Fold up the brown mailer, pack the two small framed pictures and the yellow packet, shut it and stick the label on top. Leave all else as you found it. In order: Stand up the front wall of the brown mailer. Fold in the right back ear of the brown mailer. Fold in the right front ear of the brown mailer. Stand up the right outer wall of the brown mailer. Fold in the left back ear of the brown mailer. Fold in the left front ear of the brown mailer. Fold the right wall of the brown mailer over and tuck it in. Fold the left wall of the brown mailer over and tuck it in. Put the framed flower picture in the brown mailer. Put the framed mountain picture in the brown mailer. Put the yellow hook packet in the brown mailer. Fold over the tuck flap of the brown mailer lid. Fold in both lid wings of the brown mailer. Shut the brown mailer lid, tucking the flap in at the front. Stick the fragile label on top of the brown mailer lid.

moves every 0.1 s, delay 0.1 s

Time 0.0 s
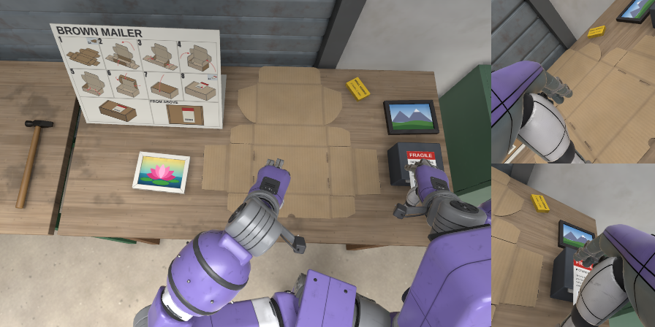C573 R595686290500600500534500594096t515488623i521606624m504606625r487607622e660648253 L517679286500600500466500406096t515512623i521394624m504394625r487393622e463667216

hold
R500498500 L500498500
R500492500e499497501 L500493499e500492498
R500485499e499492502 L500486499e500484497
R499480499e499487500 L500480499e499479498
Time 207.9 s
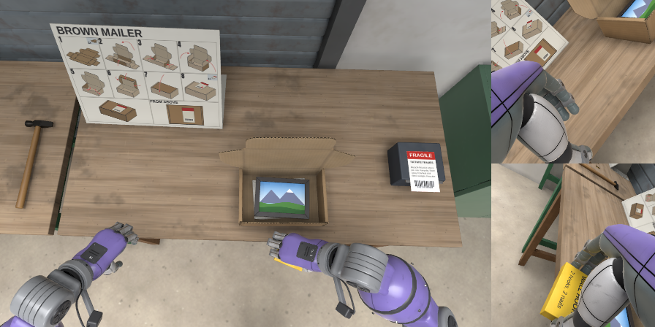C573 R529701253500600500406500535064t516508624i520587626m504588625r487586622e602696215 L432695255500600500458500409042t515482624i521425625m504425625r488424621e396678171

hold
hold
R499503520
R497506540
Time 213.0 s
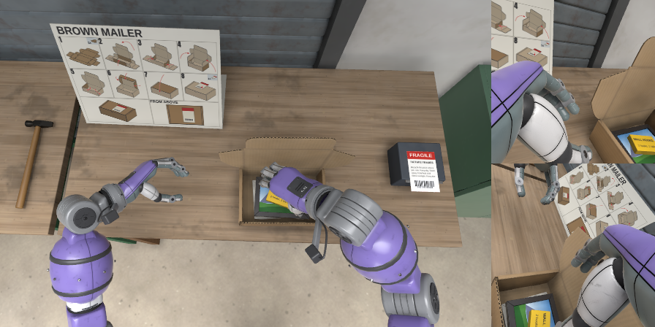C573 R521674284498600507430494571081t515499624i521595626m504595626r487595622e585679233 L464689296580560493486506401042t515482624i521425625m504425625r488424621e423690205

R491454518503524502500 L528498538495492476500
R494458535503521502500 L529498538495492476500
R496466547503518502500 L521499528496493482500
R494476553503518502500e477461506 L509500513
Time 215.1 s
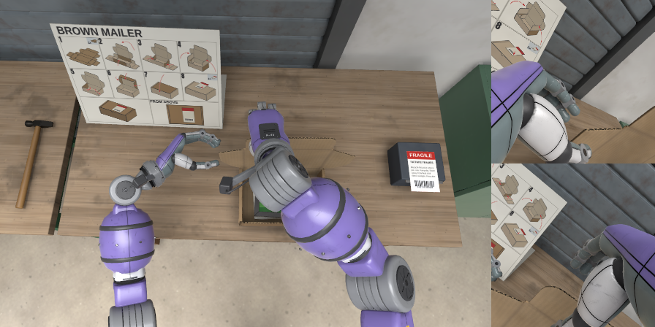C573 R508660311500598517492483598070t515505624i521591626m504590626r487590622e562656241 L484688314597524499499499400035t515479624i521428625m504429625r488427621e443691217

R501509501t500510500i500490500m499489500r500490500 L532500499t500496500i500505500r500504500
R500509501500501500500t499503500i500490500m499495500r500495500 L524499499t500496500i500505500m500505500r500504500
R500510501t499502500i500495500m500495500r500496500 L516500500t500496500i500505500m500505500r500504500
R500510500t500502500i500497500 L512500500t500496500i500505500m500505500r500504500
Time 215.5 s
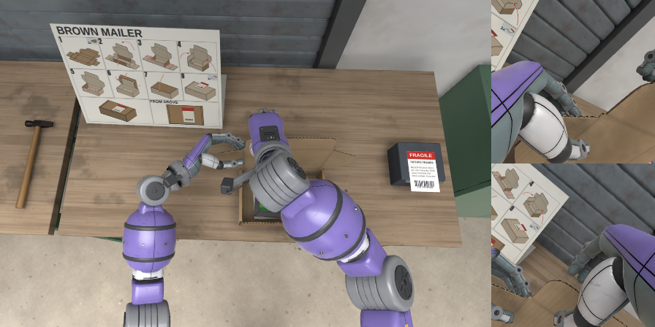C573 R509664312500598517492483598045t515517624i521578626m504577626r487577622e563659241 L499689314597524499499498400025t515474624i521434625m504434625r488431621e449694217

R500510500t501506499i500496499m500496499 L511500500t500496500i500505500m500505500r500504500
R500509500t500501500i500498500m500499500 L510500500t500496500i500505500m500505500r500504500
R500505499t500501500 L505500500t500496500i500505500m500505500r500504500
R500501497m500501500 Lt500495500i500506500m500505500r500504500
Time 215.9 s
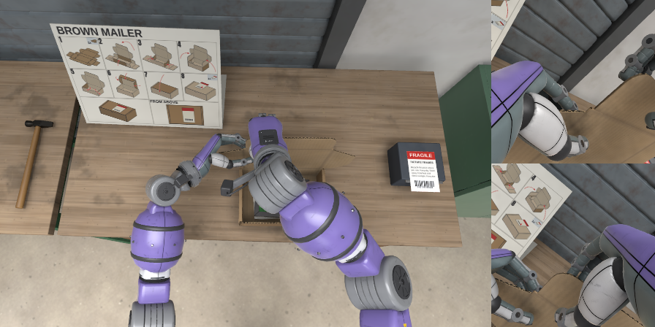C573 R509668312500598517493483598038t515520624i521573625m504573625r487575622e563662240 L504689314597524499499498400014t515470624i521440626m504440625r488436621e451695218

R500500497 Lt499495500i500506500m500505500r500504500
R500500497 Lt499495500i500506500m500505500r500504500
R500499497 Lt500495500m500505500r500504500
R500499496 Lt500495500r500504500
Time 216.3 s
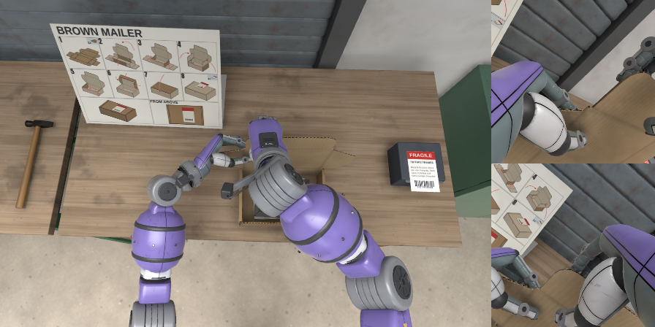C573 R509668311500598518493483598040t515519624i521574626m504574625r487575622e564662240 L504689314597524499499498400003t515464625i521447626m504446625r488441621e452695218

R500499490501500500500 Lt501487495i499508496m500503498r500508500
R500500484503500500500 Lt503474488i499516493m500506496r500510500
R500503482508500500500 Lt505464480i498521489m500509494
R500507482512500500500i500498499 Lr501505497
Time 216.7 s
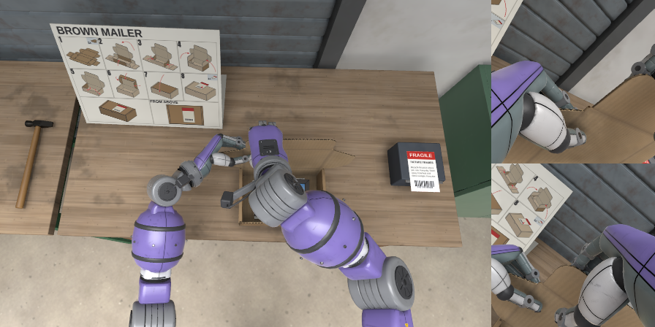C573 R509668307500598520493480598041t515519624i521576626m504575625r487575622e566664240 L504689314597524498499498400000t515463624i522450625m504449625r488449622e452695218

R500510483513500499500e518518495 Lt505462480i494517491r501508496
R499513483513500499500m500498500 Lt505463480
R499516485513500500500i500494499m500497500 L499500502t506463480r502508496
R500519488512500500500m500496499 Lt507462480i498516492r503509496
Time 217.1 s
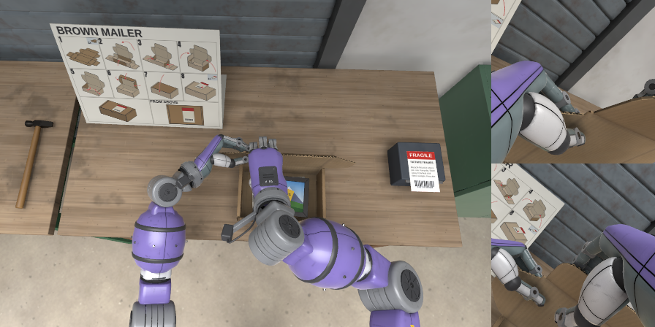C573 R509671300501592539493461592043t515519624i521579626m504577626r487576622e573673238 L504689313597524498498499400000t514463624i521452624m503449624r486448623e452695217

R500522491511500499500i501492499m500495499
R500524494511500499500i500492499m500495499
R500525496512500499500i500492499
R500524499511500500500m500495500
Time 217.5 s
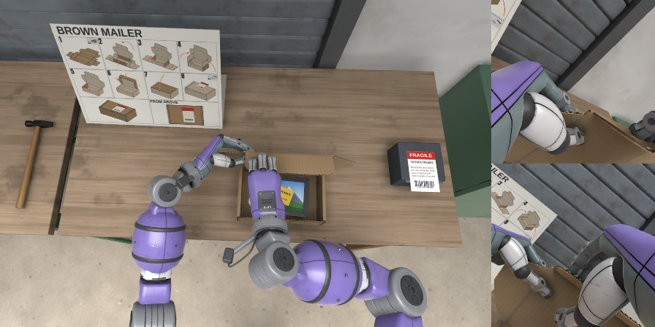C573 R509677296500582557492443582041t515519624i521576625m504576625r487575622e579682234 L504689313597524498499499400000t514463624i521452625m503449624r488448623e452695218

R500524502511500500500i500494500
R500524504511500499500e507514490
R501524506511500499500e506512491
R501521506510500499500e504512492
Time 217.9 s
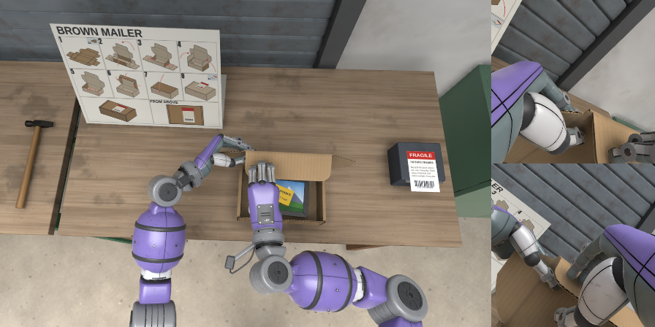C573 R508685296500570572492429570039t515519624i521572625m504575626r487575622e582689229 L504688314597524499499499400000t514462624i521451625m503449624r488448623e452695218

R500510495506500499500i500499500m501495499e503508495
R500495483502500500500i500503500e502502498
R500488477i500505500
R500488477m500499500
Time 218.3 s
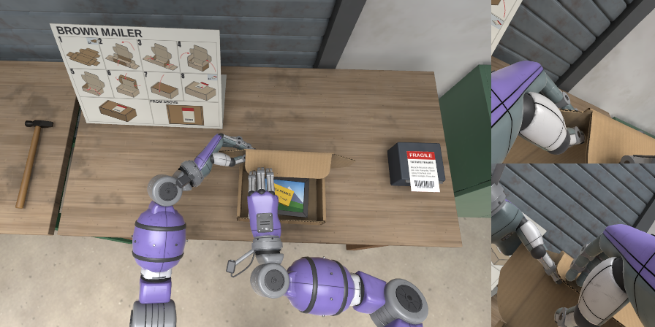C573 R509688294500562579492422562036t515519624i521571625m504571625r487575622e584692227 L504688314597524499499499400000t514462624i521451625m503449624r488448623e452695218

R499493487m499500500
Rm499503500 Li498519491m502509496r501509495
Rm500504500
R500500500
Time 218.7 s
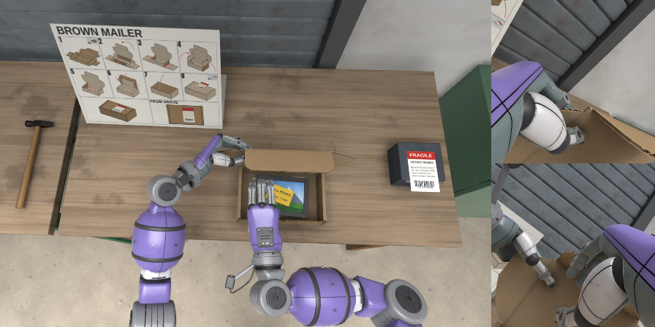C573 R508685287500562578492422562038t515519624i521574625m504571625r487575622e584693227 L504688314597524499499499400000t514462624i521450625m503449624r488448622e452695218

hold
hold
hold
R501499500
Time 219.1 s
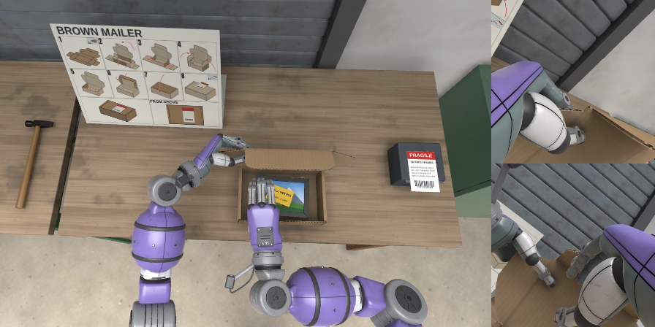C573 R508685287501562578492422562040t515519624i521574625m504574625r487575622e584693227 L504689314597524499499499400000t515462624i521450625m505449625r487449622e452695218

hold
hold
hold
R525496498492500506500e523495495 Lt503480492i499510495m500504498r501504498
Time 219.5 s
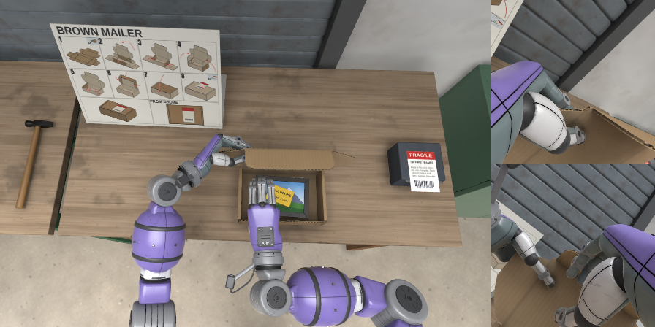C573 R509684287501562578492422562040t515519624i521574625m504574625r487575622e584693227 L504689314597524499499499400000t515462624i521450625m505449625r487449622e452695218

R551493496484500512500e547490487 L500500500t499500500i500501500m500501500r500501500
R564491495481499515500e558485480 Lt500501500i500499500m500499500r500499500
R560492496482499514500e556482475 L500500500t500501500i500498500m500498500r500498500
R560492496482500514500e556477470 L499500500t500501500i500497500m500497500r500497500
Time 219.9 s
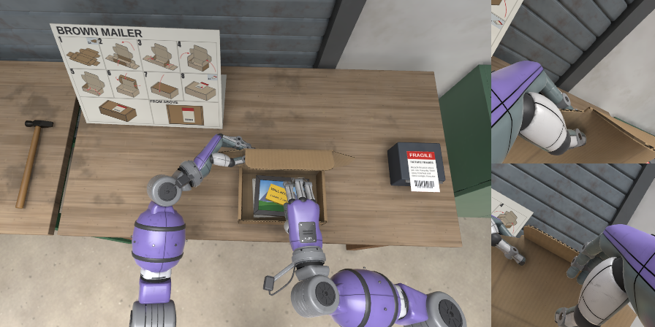C573 R529682285488577563503437578040t515519624i521574625m504575625r487575622e600689222 L504689314597524499499498400001t515465625i521450626m505448625r487448622e452695218

R560492497482500514500e554473465 L498500500500500501500t500501499i500493501m500497500r500497500
R557494500482498516500 L495500500500499504500t500506499i500490499m500491500r500490500
R551496506483497517500 L492499499500499508500t500513499i501478498m500487500r500490499
R541499514486496519500 L489499499500499511500i500482499m500487500r500486500
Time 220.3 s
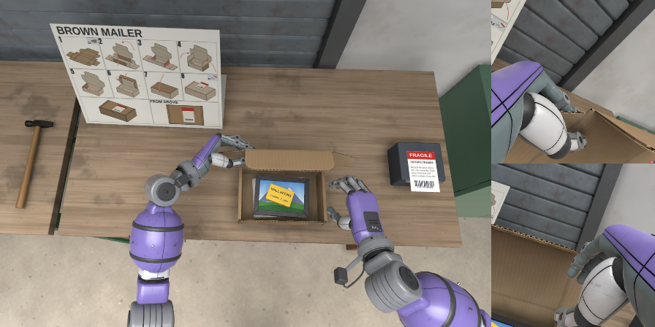C573 R554680284469586540513462592040t515519624i521574625m504575625r487575622e623678207 L502689314596528499500498400010t515468624i521445626m505442625r487441622e451695218

R533501521488496521500 L487498500500498512500t500505500i500489500r500491500
R529503524489496522500 L487498500500498513500
R528504525490495522500 L487498500500498513500
R527504526490495522500 L487498499499498513500e486488502
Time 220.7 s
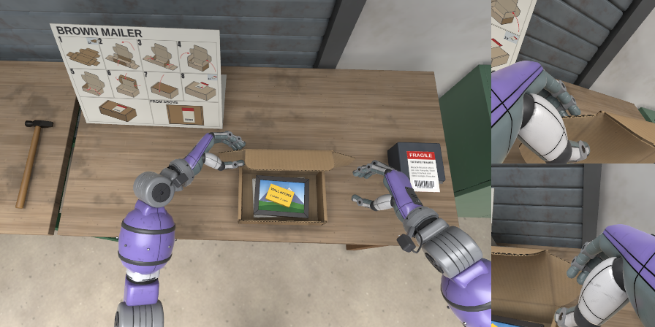C573 R567680293441577522515484598040t515519624i521574625m504575625r487575622e631673199 L497688314589545502503499400030t515476624i521430625m505431625r487430622e445692218

R524504527491496521500 L488499499499499512500
R514505534493497517500 L492499500500499508500m499499500
R503507537495498511500
R498506525
